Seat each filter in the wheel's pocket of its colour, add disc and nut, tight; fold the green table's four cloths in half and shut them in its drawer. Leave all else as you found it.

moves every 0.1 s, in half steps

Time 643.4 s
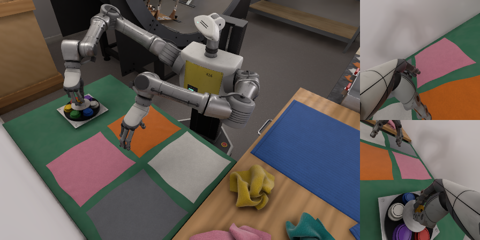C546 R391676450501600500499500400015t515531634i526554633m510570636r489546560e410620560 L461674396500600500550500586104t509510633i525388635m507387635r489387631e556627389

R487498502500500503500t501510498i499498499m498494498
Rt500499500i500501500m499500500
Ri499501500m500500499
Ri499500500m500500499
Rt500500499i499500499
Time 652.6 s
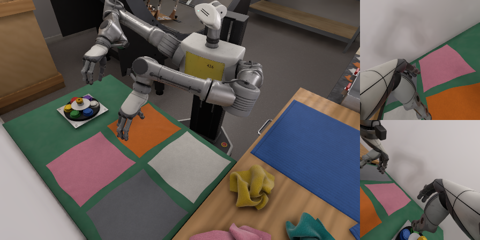C546 R416642447486591461468458415059t513513634i526588635m507589635r489543571e413615576 L461658396500600500550500586104t509510633i525388635m507387635r489387631e557612389

R503454500e500454497 L503454500e497458500
R503456503e500456497 L504458501e499460499
R504456501e499456499 L504458501e497460500
R504456501e500456497 L503458500e497460500
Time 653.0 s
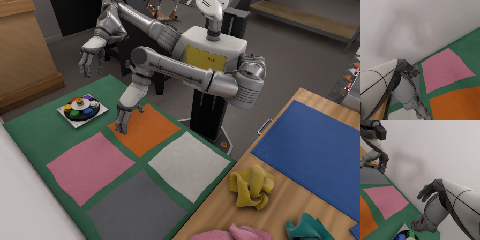C546 R416633447485591461468458415059t513513634i526588635m507589635r489543571e413606576 L461649396500600500550500586104t509510633i525388635m507387635r489387631e557603389

R503456500e498456496 L503456500e497460500
R501456501e500456497 L503456500e497460500
R501454501e500456497 L503454503e497460500
R504456501e500454497 L503456503e497460500
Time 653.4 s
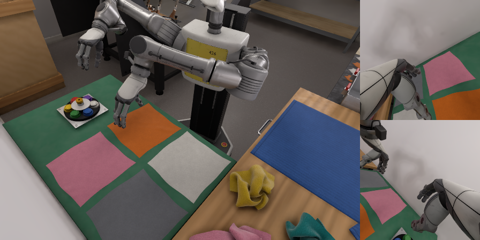C546 R416624447486591461468458415059t513513634i526588635m507589635r489543571e413597576 L461640396500600500550500586104t509510633i525388635m507387635r489387631e557594389

R504454501e498454496 L503456503e497460500
R503458500e498454496 L503460500e497462500
R503468500e497458497 L503468500e497466497
R503480500e499472499 L503480500e497480497
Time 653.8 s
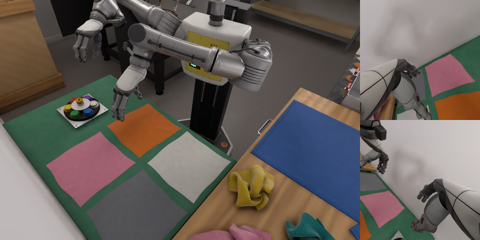C546 R416617447485591461468458415059t513513634i526588635m507589635r489543571e413588576 L461632396500600500550500586104t509510633i525388635m507387635r489387631e557586389

hold
hold
hold
R504496501
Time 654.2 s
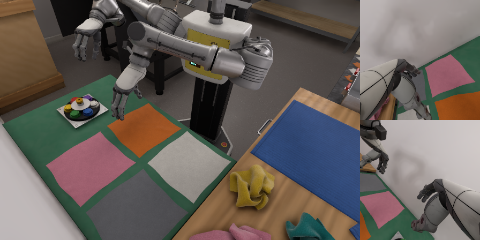C546 R416616446486591461468458415059t513513634i526588635m507589635r489543571e413587576 L461631396500600500550500586104t509510633i525388635m507387635r489387631e556585389

hold
B498500499
B490500497
B479499493
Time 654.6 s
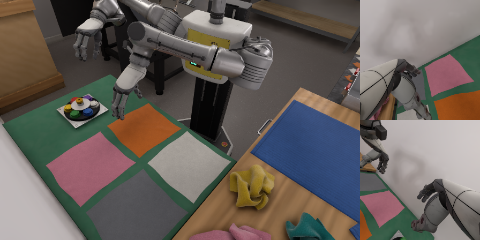C546 R416616449485591461468459415059t513513634i526588635m507589635r489543571e414587577 L461632398501600501551499586104t509510633i525388635m506387635r489387631e557585390

R506494508 B467499488
B456499484
B446499481
B439499479
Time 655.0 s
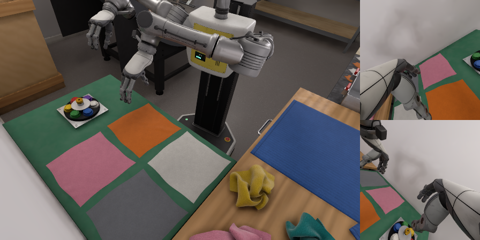C546 R423616473483591461464458417059t513513634i526588635m507589635r489543571e425588599 L465631420500600500555500584104t509510633i525388635m507387635r489387631e560584405

B434499477
B432499476
B432499476
B433499476
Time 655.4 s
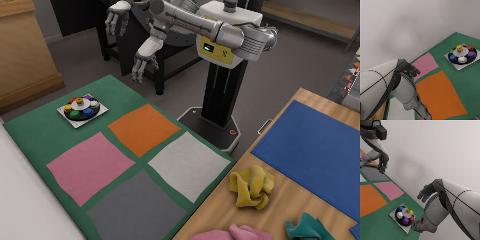C546 R434616506481591463458458419059t513513634i526588635m507589635r489543571e444587631 L472631451500600500561500580104t509510633i525388635m507387635r489387631e566585429

B437499477
B444499480
B453499483
B462499487
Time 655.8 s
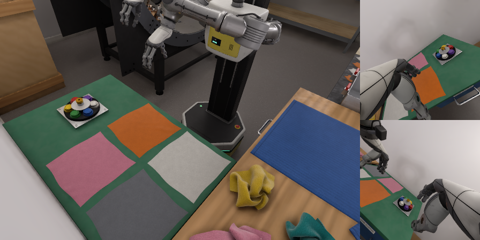C546 R443615530479591463454458422059t513513634i526588635m507589635r489543571e463587657 L479631473500600500564500576104t509510633i525388635m507387635r489387631e572585449

B473499491
B486499495
hold
hold
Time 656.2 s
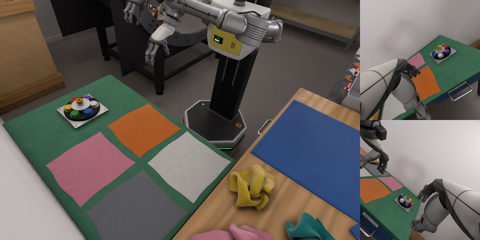C546 R446616538478591464453458422059t513513634i526588635m507589635r489543571e468587665 L481631480500600500566500575104t509510633i525388635m507387635r489387631e574585455

hold
hold
hold
hold
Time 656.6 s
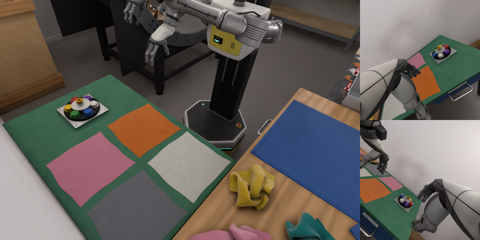C546 R447616538478591464453458422059t513513634i526588635m507589635r489543571e469587666 L481631480500600500566500575104t509510633i525388635m507387635r489387631e574585455

hold
hold
hold
hold
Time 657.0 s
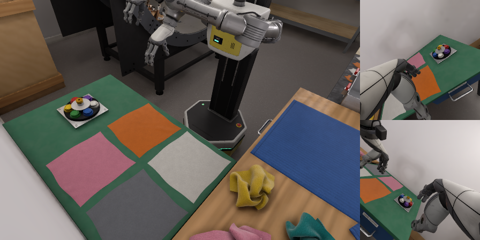C546 R446616538478591464453458422059t513513634i526588635m507589635r489543571e468587665 L481631480500600500566500575104t509510633i525388635m507387635r489387631e574585455

hold
R503498500
R498500496501500501500
R495504490502500504500
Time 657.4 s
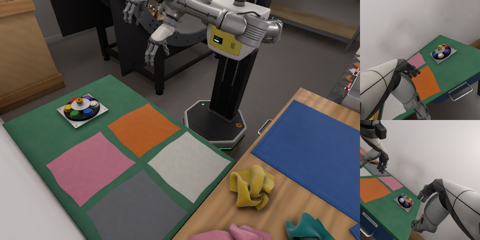C546 R446616538478591465453458422059t513513634i526588635m507589635r489543571e468587665 L481631480500600500566500575104t509510633i525388635m507387635r489387631e574585455

R493506487502500504500
R491510483502500507500
R488514478503500508500
R488520472503498508500
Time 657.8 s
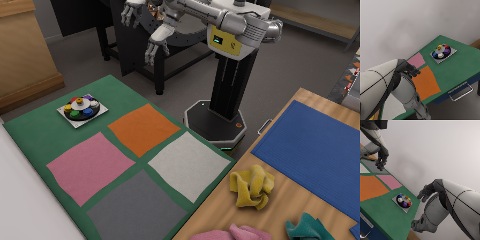C546 R443618534474590466455457422059t513513634i526588635m507589635r489543571e466585661 L481631480500600500566500575104t509510633i525388635m507387635r489387631e574585455

R488528466503496508500e475494462
R489534462502496510500e469502457
R493544458502494510500e466508451
R497552453500490508500e465514447
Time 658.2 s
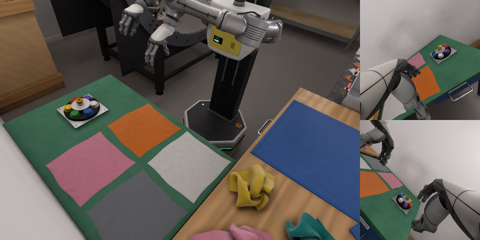C546 R441626527469589467460456419059t512513634i526588635m507589635r489543571e460584653 L481631480500600500566500575104t509510633i525388635m507387635r489387631e574584455

R503560450502488507500e463520446
R509570447500488506500e460530440
R517582447499486504500e459546442
R523592450499486501500e459562444
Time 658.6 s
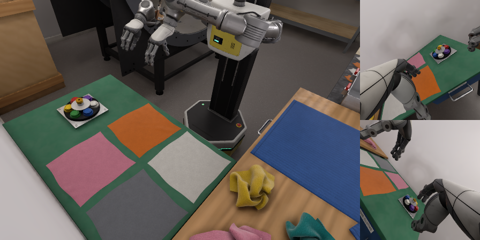C546 R442643514469588464470456415059t512513634i526588635m507589635r489543571e453590641 L481631480500600500566500575104t509510633i525388635m507387635r489387631e574585455

R530600454497484500500e462576447
R537606458494486500500e465588450
R543608464492488500500e471598456
R546608469489490503500e479610458
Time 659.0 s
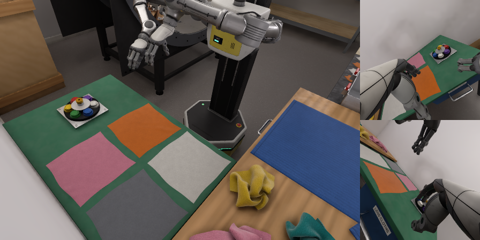C546 R449665506473587458478452415059t512513634i526588635m507589635r489543571e446607631 L481631480500600500566500575104t509510633i525388635m507387635r489387631e574584455

R547606473487494507500e486626465 Le497506500
R549598480482498510500e498638473
R552588489478504512500e509642481
R554578499473508511500e522642491
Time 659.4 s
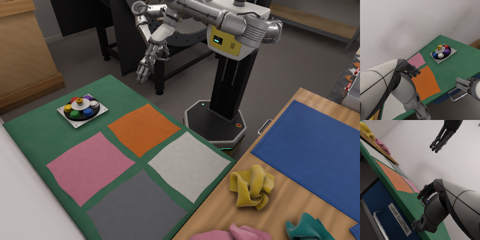C546 R459685502467578448482440422059t512513634i526588635m507589635r489543571e445634626 L481631480500600500566500575104t509510633i525388635m507387635r489387631e574585455

R554566504471510511500e534640499
R553556514469514509500e545634507
R551546521469516506500e554626513
R549538530470518505500e561616520
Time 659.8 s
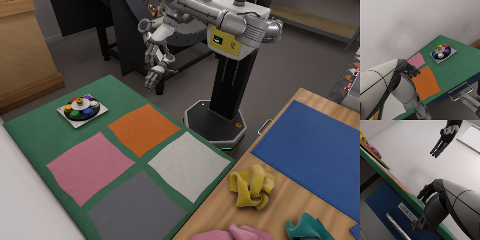C546 R468694504459566437479426436059t512513634i526588635m507589635r489543571e454661627 L481631480500600500566500575104t509510633i525388635m507387635r489387631e574585455

R546532536472518506500e564604522
R542524537473518505500e566590524
R539520537476518505500e566578524
R536516537480516503500e561566522
